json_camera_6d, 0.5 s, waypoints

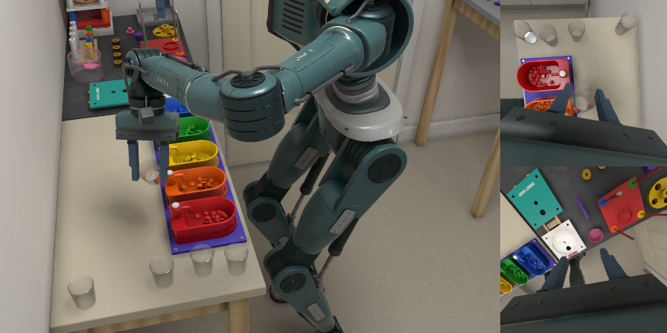R -234 -430 1476, 0 78 63, 7 -63 77, 60. L -194 15 1051, -2 95 30, -100 -4 5, 44. Base. Camera 801, 0 -78 -63
{"right": {"position": [-0.234, -0.430, 1.476], "rotation": [-0.998, -0.042, 0.054, 0.069, -0.628, 0.775], "gripper": 0.060}, "left": {"position": [-0.194, 0.015, 1.051], "rotation": [-0.063, 0.295, -0.953, -0.998, -0.037, 0.055], "gripper": 0.044}, "base": [0.000, 0.000, 0.000]}

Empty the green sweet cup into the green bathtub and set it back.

{"right": {"position": [-0.233, -0.430, 1.476], "rotation": [-0.998, -0.042, 0.054, 0.069, -0.628, 0.775], "gripper": 0.060}, "left": {"position": [-0.211, 0.077, 0.974], "rotation": [0.126, -0.001, -0.992, -0.986, 0.110, -0.125], "gripper": 0.042}, "base": [0.000, 0.000, 0.000]}
